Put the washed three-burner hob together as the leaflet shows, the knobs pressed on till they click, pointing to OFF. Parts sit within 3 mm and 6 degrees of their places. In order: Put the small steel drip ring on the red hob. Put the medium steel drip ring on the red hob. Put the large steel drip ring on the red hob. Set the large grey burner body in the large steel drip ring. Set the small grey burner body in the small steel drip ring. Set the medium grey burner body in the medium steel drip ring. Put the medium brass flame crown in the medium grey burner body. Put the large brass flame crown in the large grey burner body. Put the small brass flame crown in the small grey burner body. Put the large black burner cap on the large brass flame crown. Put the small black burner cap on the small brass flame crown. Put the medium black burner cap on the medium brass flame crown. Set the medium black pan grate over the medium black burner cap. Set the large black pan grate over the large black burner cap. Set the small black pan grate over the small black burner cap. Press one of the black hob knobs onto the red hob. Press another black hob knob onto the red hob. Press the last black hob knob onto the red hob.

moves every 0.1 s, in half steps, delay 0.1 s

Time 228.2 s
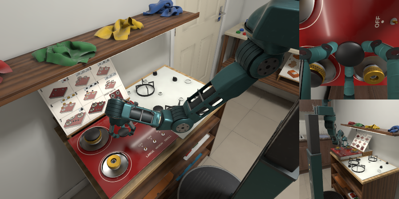C542 R455669374499600501524502403048t500468653i529517652m472516653e522636367

R469492393499476498500
R475496398499478498500
R483506410497482500500
R492518434498488501500
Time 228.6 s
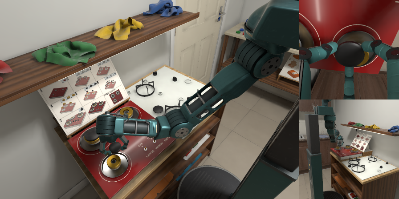C542 R450670354500600501538501407048t500469653i529517652m472516653e518630357

R495530463498492501500
R498528486
hold
hold
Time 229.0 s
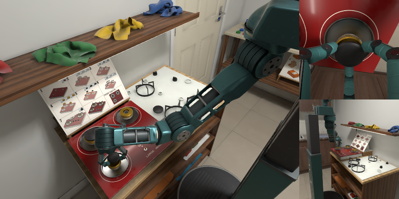C542 R450674351499600500540501408048t500468653i529517652m472516653e519630355

hold
R499502498
R495504497
R493504495
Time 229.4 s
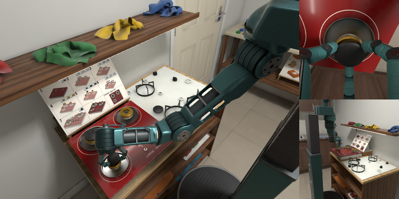C542 R449675351499600500540500408048t500468653i529517652m472516653e518630355

R495504497
R499504498
R500506500
R501508502
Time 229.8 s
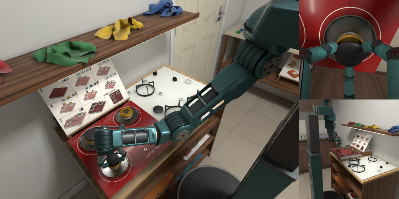C542 R449676350499600500540500408048t500468653i529517652m472516653e518629354

R500510500
R500508500
R500506500
hold
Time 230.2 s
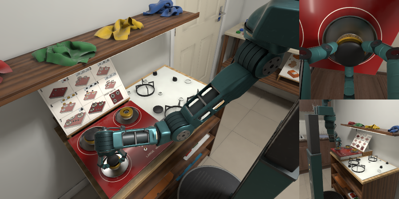C542 R449678350499600500540500408048t500469653i529517652m472516653e518630354

hold
Ri487493496m513494496
Rt500505498i494497498m506497498
Rt500499500i500500501m500500501
Ri501500500m499500500
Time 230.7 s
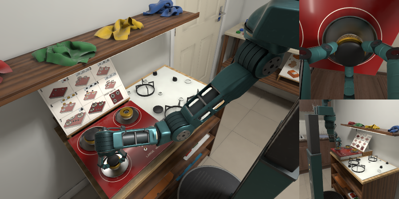C542 R449678350499600500540500408050t500468653i530517653m471517653e518630354

Rt500498500i501501500m499501500
Rt500498500i502501499m498501499
Rt500497500i503502500m497502500
Rt500494500i506503500m495503500
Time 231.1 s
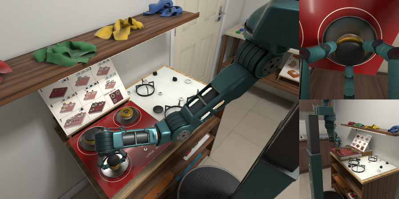C542 R449678350499600500540500408056t500465653i532519653m468518653e518630354

Ri504502500
Ri502501500
hold
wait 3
R500486500t500497500i502501500m498501500
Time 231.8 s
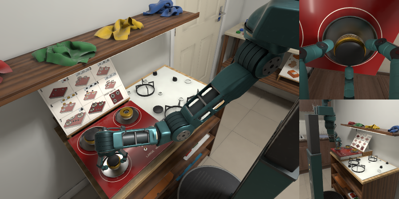C542 R449678350499600500540500408064t500460653i535520653m465520653e518630354

R501470504t500493500i506503500m494503500
R503460519500504500500t500493500
R508462540500508500500
R518474568501514502500
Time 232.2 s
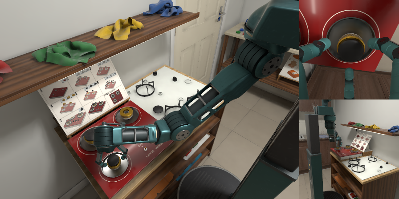C542 R450670356499600500536501407077t500453653i541523653m460523653e518630356

R527492592501518502500
R537506601501520502500
R543510602501522502500
R551514598501522502500
